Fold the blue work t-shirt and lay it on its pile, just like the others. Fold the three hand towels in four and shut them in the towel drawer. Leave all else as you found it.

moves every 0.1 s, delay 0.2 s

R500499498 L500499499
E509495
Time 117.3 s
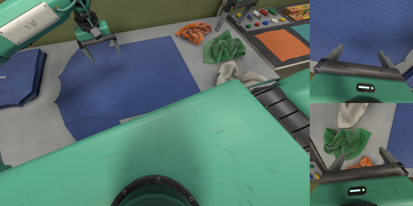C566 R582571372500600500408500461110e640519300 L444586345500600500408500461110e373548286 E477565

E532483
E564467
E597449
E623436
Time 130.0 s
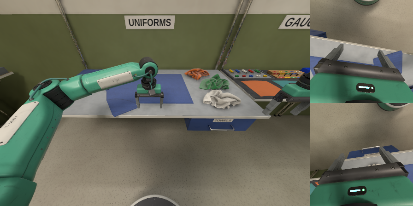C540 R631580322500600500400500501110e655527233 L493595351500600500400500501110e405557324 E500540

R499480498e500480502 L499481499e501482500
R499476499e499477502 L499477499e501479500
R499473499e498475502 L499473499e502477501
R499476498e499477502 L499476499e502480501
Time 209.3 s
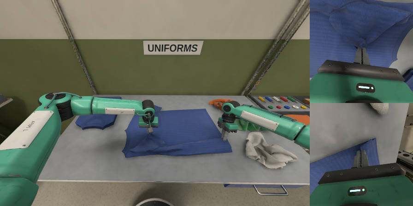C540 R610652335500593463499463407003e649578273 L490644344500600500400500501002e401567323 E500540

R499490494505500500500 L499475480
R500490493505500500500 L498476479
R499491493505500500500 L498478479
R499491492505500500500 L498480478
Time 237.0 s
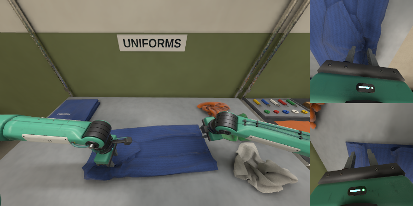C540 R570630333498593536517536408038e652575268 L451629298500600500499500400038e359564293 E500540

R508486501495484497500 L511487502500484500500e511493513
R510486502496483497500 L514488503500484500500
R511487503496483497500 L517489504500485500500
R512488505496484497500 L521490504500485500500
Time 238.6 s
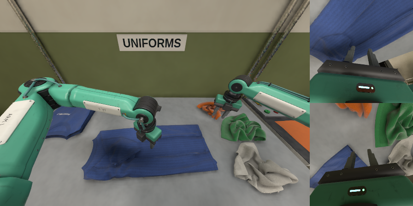C540 R594614353498600503593503463041e649567277 L497614309499600500580500440041e408555325 E500540

L508499502
hold
hold
L499500499500500500500
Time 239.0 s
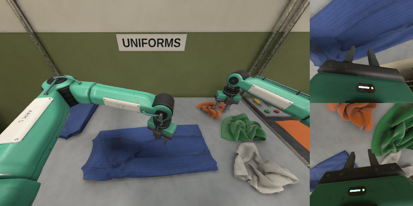C540 R599614360500600500596500473041e646567280 L506614312500600500586501449041e415555327 E500540

R500499500500500500500
B498496500
B492485500
B484472501
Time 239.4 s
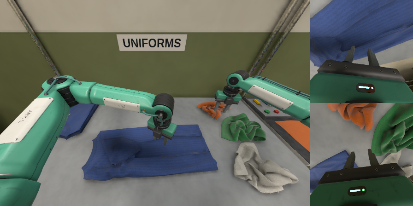C540 R599614360500600500596500473041e647567280 L506614312500600500586500449041e415555326 E500540

B480464501
B480464500
B484473500
B492487500
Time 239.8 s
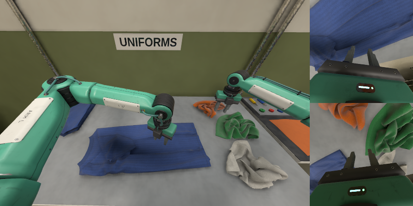C540 R599613360500600500596500473041e648567279 L506614311500600500586501449041e417555326 E500540

hold
hold
hold
hold
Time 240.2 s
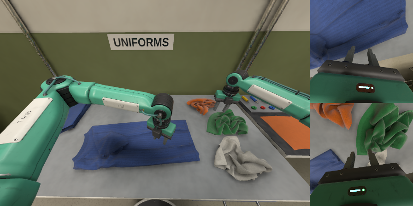C540 R598613360500600500596500473041e646567281 L505614312500600500586500449041e414555327 E500540

hold
hold
hold
hold
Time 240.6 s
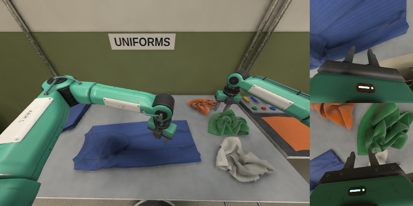C540 R599614360500600500596500473041e646567281 L506614312499600500586501449041e415555327 E500540

hold
R479500501500497500500 L513500500500494500500
R458501503500494500500 L527501501500488500500
R450503504500492500500 L533503501500486500500
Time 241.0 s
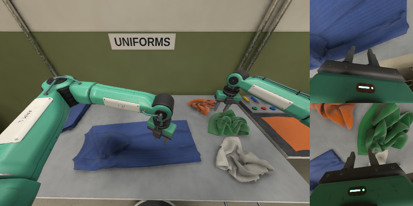C540 R598614360500600500596500473041e646567282 L507614312500600500587500450041e417555327 E500540

R454504503500492500500 L532505501500486500500
R458506501500492500500 L532506500501486499500
R461507500500492500500e482502521 L532506499501486499500
R465508499501493500500 L532507499500486499500
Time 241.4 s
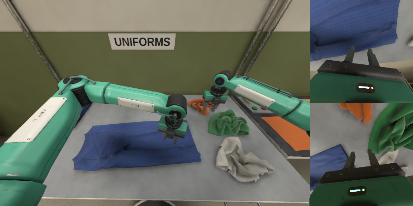C540 R578615362500600500599500485041e637570293 L521616312499600500595501469041e432556329 E500540

R469509499501493500500 L531509499500486500500
R473511499500493501500 L531510498501487501500
R476512499500494502500 L532512498501489501500
R480514496500495503500 L532515497500492502500
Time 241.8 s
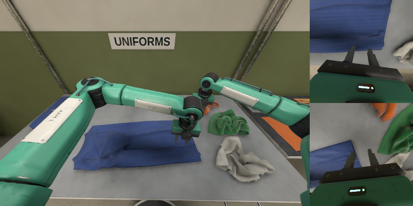C540 R564619362500600500600500496041e631571299 L535619312499600500599501490041e446558329 E500540

R482518493500496504500 L531518496500494504500
R485521490500496505500 L531521494501494504500
R488522489500496505500 L529522493501494504500
R492513493 L517513495
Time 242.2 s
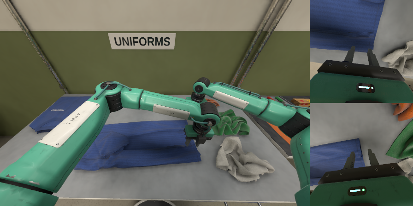C540 R556627360495600500600505503041e629576300 L549627311494600499600506502041e463563325 E500540

hold
hold
L499499499
hold
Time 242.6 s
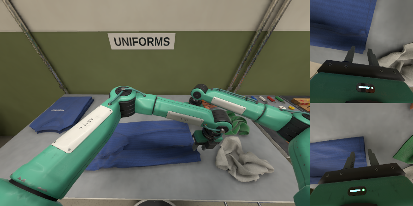C540 R553632358492600499599508506041e629578300 L555632310491600500599509506041e468564324 E500540

L500499499
R500499499
R500499499
hold
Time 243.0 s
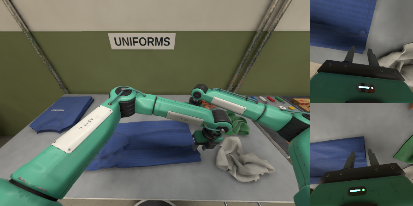C540 R553632358491600499599509506041e629578300 L555632310491600500599509506041e469564324 E500540

hold
hold
R498510498 L499511499
R497521498 L499522499
R496526499 L498526499
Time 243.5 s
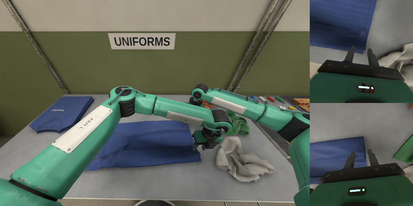C540 R553632358492600500599509506041e629579299 L555632310492600500599508506041e469565324 E500540

R496523500 L498524499500500500500
R497515498 L499515499
L499504499
hold
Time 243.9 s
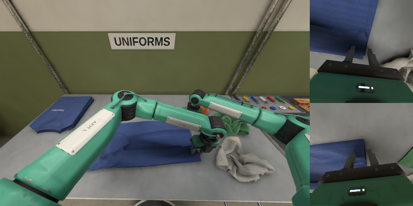C540 R552643358492600499599509506041e628583299 L555643310491600499599509506041e470571323 E500540

L499499499
hold
hold
R499499500
R498499500
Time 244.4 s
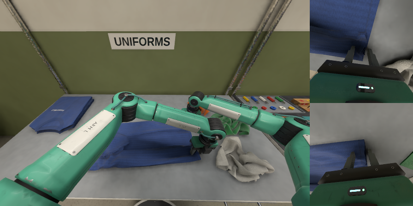C540 R552643358491600499599509506041e628583299 L555643310491600500599509506041e469571323 E500540

hold
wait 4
L499500499
R499501499 L499501499
R499502499 L499502499
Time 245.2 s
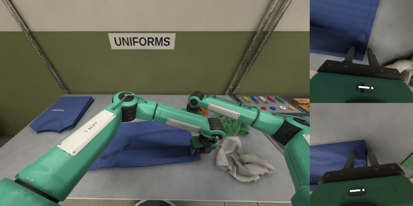C540 R552643358491600499599509506041e628583299 L555643310491600500599509506041e469571323 E500540

R499502499 L499502499
R499502499 L499502499
R499502499 L499502499
R499502499
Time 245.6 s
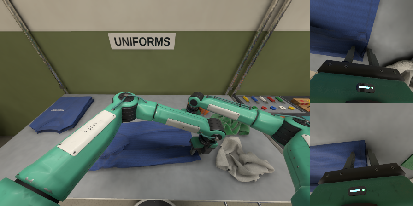C540 R552644358491600499599509506041e628584299 L555644310491600500599509506041e470571323 E500540

hold
hold
R499502499500500500497 L499502499500500500497
R498502499 L498502499
R497502499500500500496 L497502499500500500496
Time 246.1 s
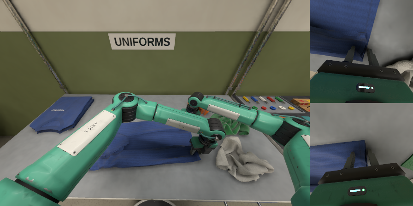C540 R552644358492600500599508506041e628584300 L555644310491600500599509506040e470571323 E500540

R497502499
R497501499500500500494 L497501499500500500494
R496501499 L496501499
R497502499500500500496 L497502499500500499496
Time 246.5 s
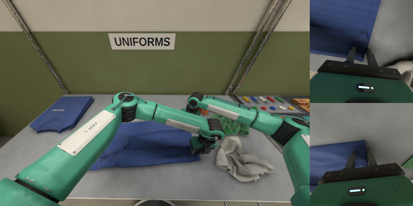C540 R551644358491600500599509506029e627584300 L554644310491600500599509506030e469571323 E500540

R497502499 L497502499
R497502499500500500495 L496502499500500500495
R496502499 L496502499
R497502499500500499496 L496502499500500500495
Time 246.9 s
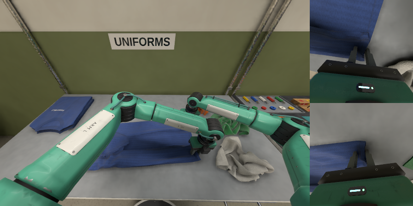C540 R550644358491600500599509506022e627584300 L553644310491600500599509506023e468571324 E500540

R497502498 L496502499
R497502498499500500496 L496502499500500500495
R497502499 L496502499
R497502499500500500496 L496502499500500500495
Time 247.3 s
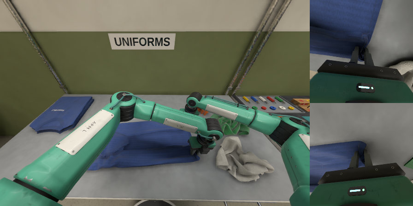C540 R549644358491600500599509506014e626584301 L553644310491600500599509506015e467571324 E500540

R496502498 L496502499
R497502498500500499494 L496502499500500499495
R497502499500500499495 L497502499500500500495
R498502499 L497502499500500500500
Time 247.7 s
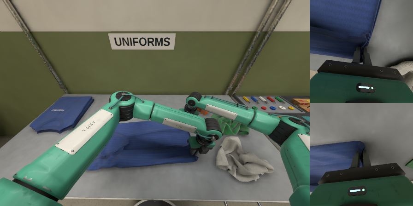C540 R548644358491600500599509506007e626585301 L552644310491600500599509506005e466571324 E500540

L498502499
hold
hold
hold
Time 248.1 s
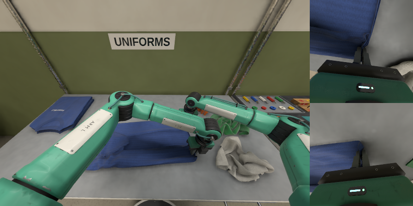C540 R548644358492600500599508506007e626585302 L551644310492600500599508506005e466571325 E500540

hold
hold
hold
hold
hold
hold
hold
hold
hold
hold
hold
hold
hold
hold
hold
hold
L498503499
hold
L498502499
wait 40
R494488498 L494489499500500499500
R490475498499499498500 L490476498500500498500
R485468499500499496490 L486469498500500496500
R484469498500500495500 L484469498500500496500
R482471498500500495500 L482471498500500496500
